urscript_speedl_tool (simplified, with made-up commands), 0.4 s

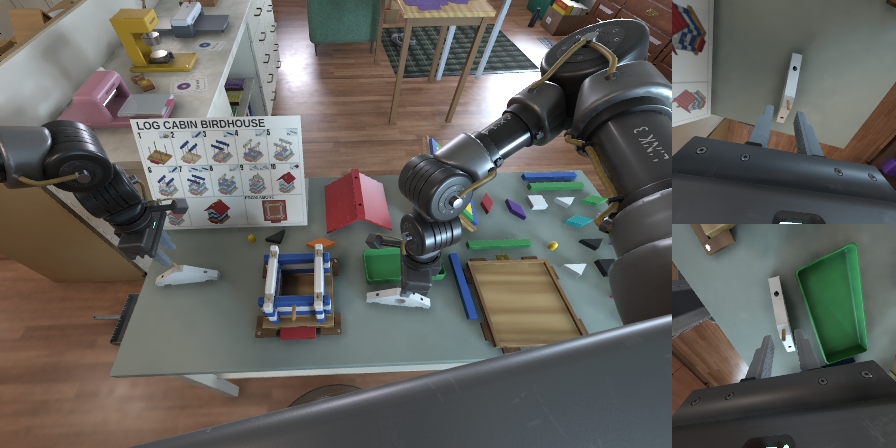R 151 590 266, 0 100 0, 10 0 99, 30. L -381 568 332, 1 100 0, 13 0 -99, 30. Base. Head -12 54. Camera 691, 0 81 59, 100 0 0

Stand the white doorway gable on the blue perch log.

right: speedl(in_tool([0.000, -0.002, 0.109, 0.00, 0.00, 0.00]), a=5)
right: rq_move(186)
left: speedl(in_tool([-0.001, 0.000, 0.000, 0.00, 0.00, 0.00]), a=5)
left: rq_move(186)
set_base([0.000, 0.000, 0.000])
set_head([0.00, 0.00])
